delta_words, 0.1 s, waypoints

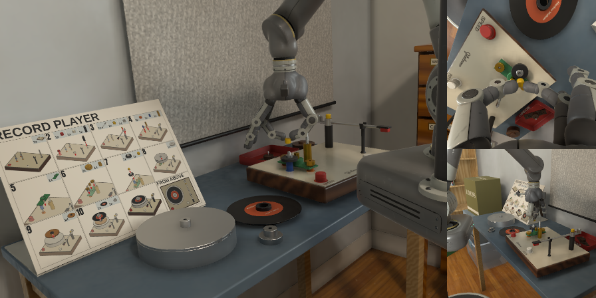R 144 254 1081, -1 100 1, -98 -1 21, 8, tips 0 -18 158, 30 98 175, 0 13 160, -30 95 176. Base. Camera 390, -2 24 97, 100 9 0

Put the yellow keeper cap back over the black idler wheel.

R left 1 down 11 near 3 tipaway 0 close 8t500510494i500498501m500484491r500501500 B500500500
